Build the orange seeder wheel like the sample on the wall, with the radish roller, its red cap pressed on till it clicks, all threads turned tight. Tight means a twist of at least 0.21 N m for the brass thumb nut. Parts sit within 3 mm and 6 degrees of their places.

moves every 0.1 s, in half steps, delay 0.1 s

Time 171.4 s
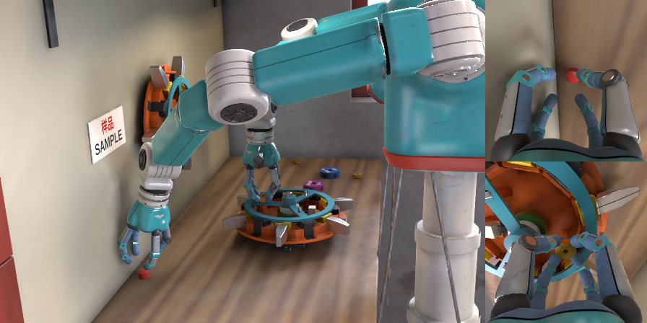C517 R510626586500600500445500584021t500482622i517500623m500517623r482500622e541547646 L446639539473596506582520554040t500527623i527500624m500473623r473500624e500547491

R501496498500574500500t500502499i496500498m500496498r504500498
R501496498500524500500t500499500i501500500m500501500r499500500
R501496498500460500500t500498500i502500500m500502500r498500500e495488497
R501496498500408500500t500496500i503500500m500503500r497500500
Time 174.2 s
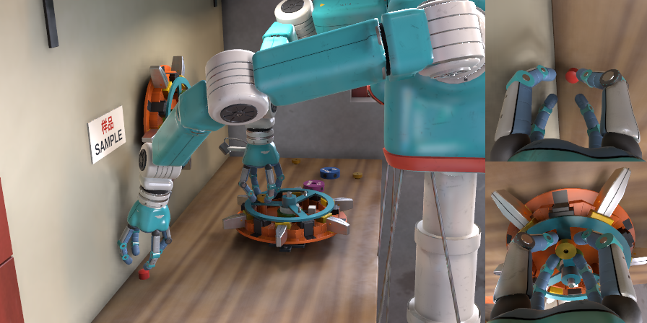C517 R509625586501600500581499559029t500479623i521500623m500521623r478500623e536534641 L446639539473596506582520554040t500527623i527500624m500473623r473500624e500547491

R502496500498426500500t500505500i495500500m500494500r504500500
R502496500500468502500t500501500m500499499r504500500
R502498500500490502500t500503499i497500499m500495498r503500499
Rt500507497i491500496m500488495r509500496
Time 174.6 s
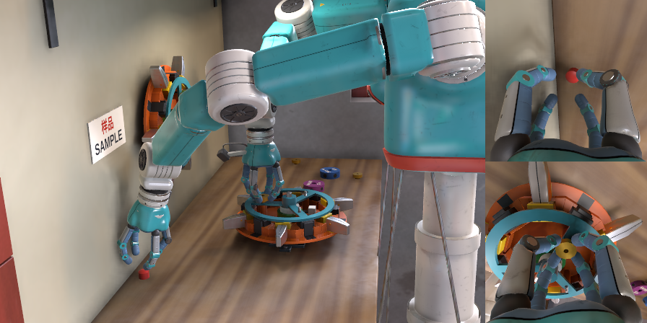C517 R509625586500600500547500588024t500482624i519500624m500519624r481500623e536534641 L446639539473596506582520554040t500527623i527500624m500473623r473500624e500547491

Rt500511494i485500492m500482491r515500492
Rt500512494i484500492m500482491r516500492
R502496500500508500500i485500492
R502496500500548500500e500496500
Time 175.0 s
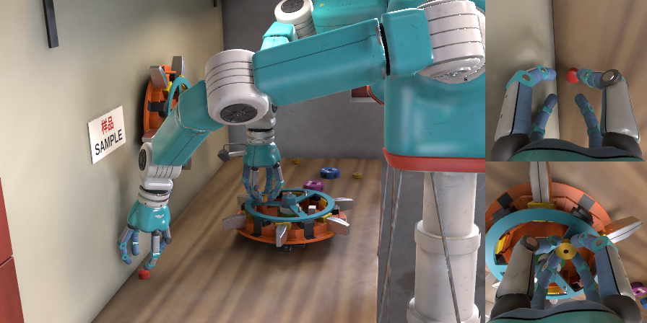C517 R510626586500600500546500589021t500483623i517500623m500518623r482500622e537534641 L446639539473596506582520554040t500527623i527500624m500473623r473500624e500547491

R502496500500592500500
R502496500500614500500
R502496500500618500500e500504500
R502496500500618500500
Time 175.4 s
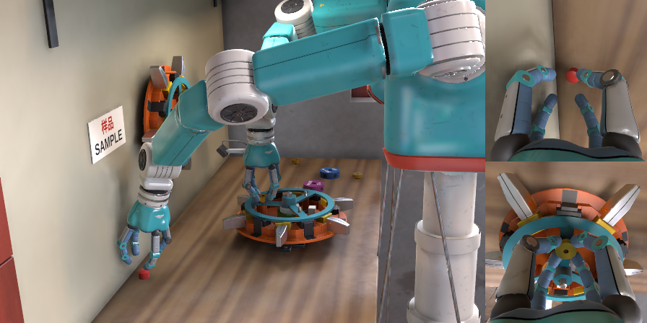C517 R510626586500600500587500550021t500483623i517500623m500517623r482500622e537535642 L446639539473596506582520554040t500527623i527500624m500473623r473500624e500547491

R501496498500618500500
R501496498500620500500
R501496498500620500500e500504500
R501496498500618500500
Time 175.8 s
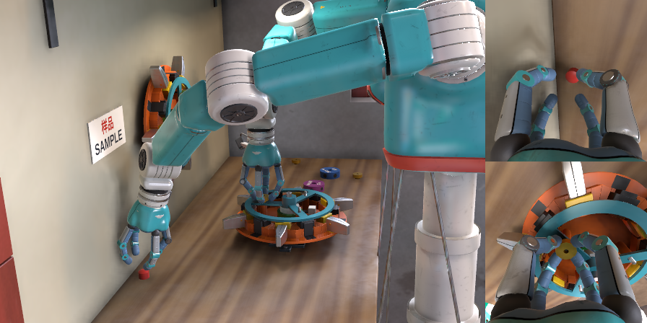C517 R510626586500600500589500455021t500483623i517500623m500517623r482500622e537536643 L446639539473596506582520554040t500527623i527500624m500473623r473500624e500547491

R501496498500618500500
R501496498500618500500
R501496498500618500500e503508503
R501496498500618500500
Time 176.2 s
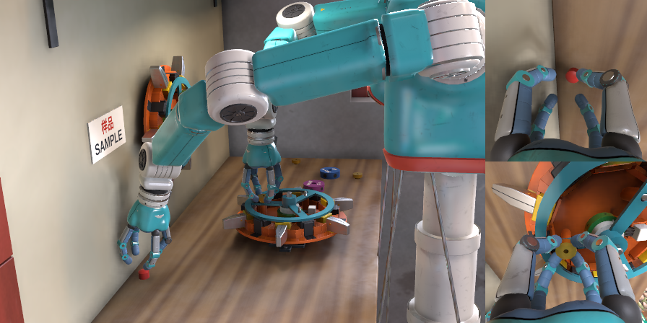C517 R510626586500600500533500406021t500483623i517500623m500517623r483500622e538538643 L446639539473596506582520554040t500527623i527500624m500473623r473500624e500547491

R501496498500618500500
R500496498498618500500e503510503
R500496498500620500500
R501496498500620500500
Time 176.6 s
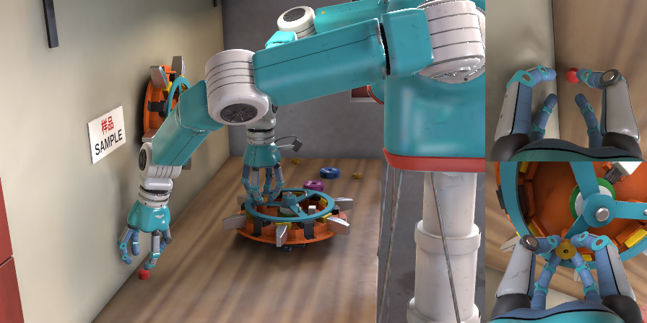C517 R510626586500600500439500421021t500483623i517500623m500517623r483500622e539541644 L446639539473596506582520554040t500527623i527500624m500473623r473500624e500547491

R501496498500618500500e502510501
R500496498500618500500
R500496498500618500500
R501496498500618500500
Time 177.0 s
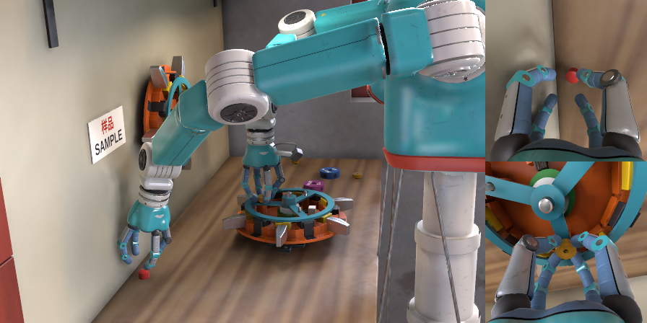C517 R510626586500600500401501486021t500483623i517500622m500517623r482500622e539543645 L446639539473596506582520554040t500527623i527500624m500473623r473500624e500547491

R501496498500618500500e505514505
R501496498500618500500
R501496498500620502500
R501496498500620502500e507516504
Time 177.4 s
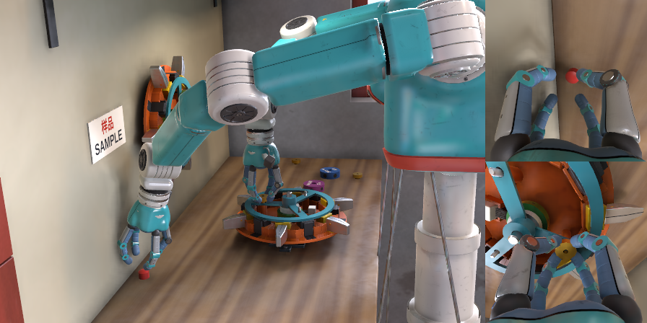C517 R510626586501600500433500575021t500483623i517500622m500517623r482500623e541548646 L446639539473596506582520554040t500527623i527500624m500473623r473500624e500547491

R501496498498610500500t500508496i489500495m500487494r511500495
R501496498498574500500t500503499i496500499m500495499r504500499
R501496498500524500500t500499500i501500500m500501500r499500500
R501496498500460500500t500498500i502500500m500502500r498500500
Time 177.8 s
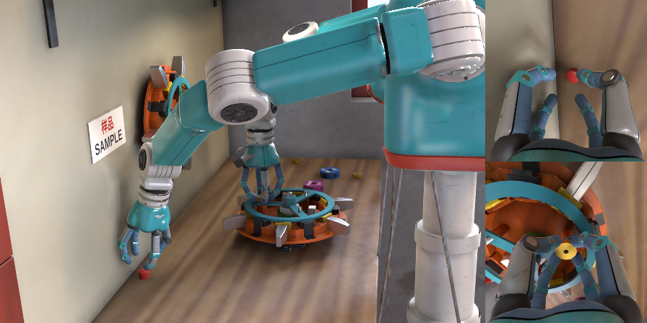C517 R510626586500600500491500600022t500483623i517500623m500518624r482500623e542550647 L446639539473596506582520554040t500527623i527500624m500473623r473500624e500547491

R501498498500410500500t500497499i503500499m500502499r497500499e490478494
R502498500500386502500t500496500i503500500m500502499r497500500
R502498501500382502500i502500500r498500500
R502498501500382500500m500502500r499500500
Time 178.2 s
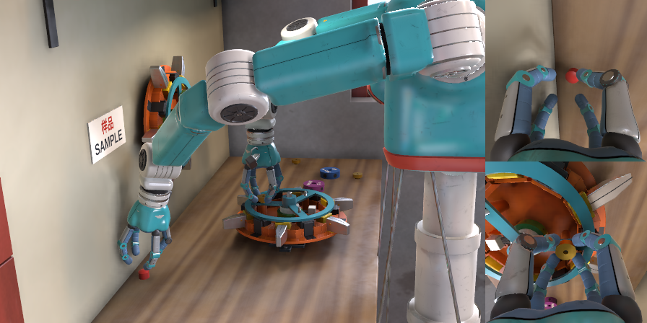C517 R509626586500600500442500581028t500479623i520500622m500521623r478500623e541547646 L446639539473596506582520554040t500527623i527500624m500473623r473500624e500547491

R502496501500382500500t500499500i501500500m500502500
R502498500500380500500t500499500i502500500
R502498500502380500500e491482490
R502498500500382502500
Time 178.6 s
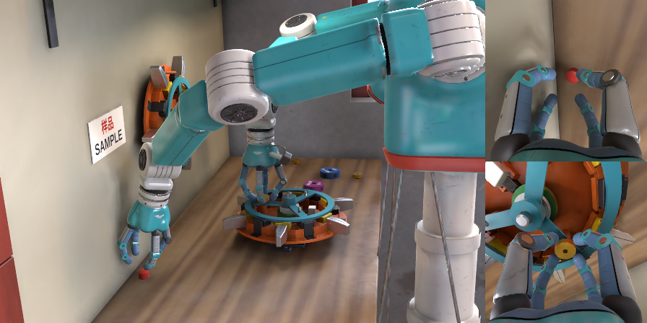C517 R510626586500600500400500496032t500477623i522500623m500523623r477500623e539543645 L446639539473596506582520554040t500527623i527500624m500473623r473500624e500547491

R500496500500382500500
R502496501500382500500
R502496500500382500500e494482493
R502498500500382502500
